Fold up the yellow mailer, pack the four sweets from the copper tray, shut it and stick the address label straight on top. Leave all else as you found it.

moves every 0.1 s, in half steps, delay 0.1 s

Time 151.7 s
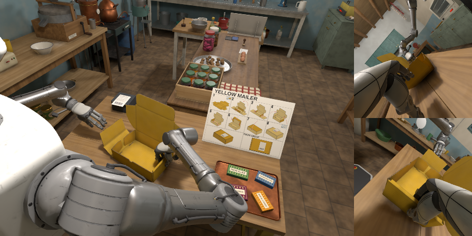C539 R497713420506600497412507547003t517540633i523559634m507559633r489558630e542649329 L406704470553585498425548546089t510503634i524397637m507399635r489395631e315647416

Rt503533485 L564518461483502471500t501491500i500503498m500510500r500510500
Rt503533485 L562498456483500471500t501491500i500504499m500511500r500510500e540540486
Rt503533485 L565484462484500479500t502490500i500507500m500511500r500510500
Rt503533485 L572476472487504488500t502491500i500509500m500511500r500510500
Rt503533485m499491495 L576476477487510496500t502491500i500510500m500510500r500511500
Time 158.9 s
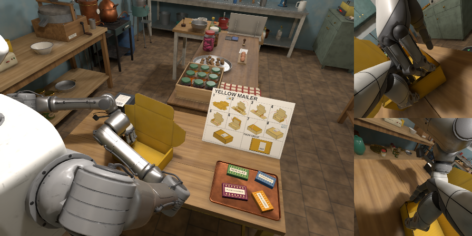C539 R437697431494599488473510596050t513519634i525582636m506588639r489583631e504667349 L445712452502600499415502553015t516466634i526435634m507434634r489436631e346645435

Rm500502499 Lt504464483
Rm500500499 L501500496503500503500t504464484
Rm501499499 L503502494506500511500t504465484
Rm501497499 L503504494509500514500t504466484
R501504499m500496499 L503506494509500511500t504466484
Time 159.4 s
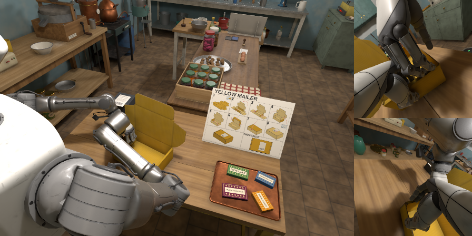C539 R437697431495599488473511596050t513519634i525582636m507588637r488582631e504667349 L445712452500600499416501554012t516464633i526436634m506436634r489437630e346645435

R500514497m499495499 L501508496506500505500t504465484m500509496
R500520497 L500512497503500506500t504465484r500503499
R501526496m500497500 L500516497503500506500t504465484
R504526496 Lt504465484
R503524494 Lt504464483r500502500
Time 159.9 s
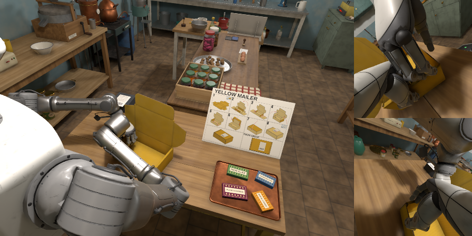C539 R437699431494599490473508596047t513519634i525582636m506583633r488583631e504667348 L445712452495600503416494554012t516465634i525437633m506436633r489438630e348645436

Rm500499504 Lt504464483
Lt504464483
Rr501501500 Lt504464483
Rm500500506 Lt504464483
Rm500501506 Lt504465484i497515494m500508497
R505508488 L499510499502500504500t502483495i498507498m500504499r500501500
R508486486m500502505 L499504499503500506500t500501500i501500500m500501500r501500500
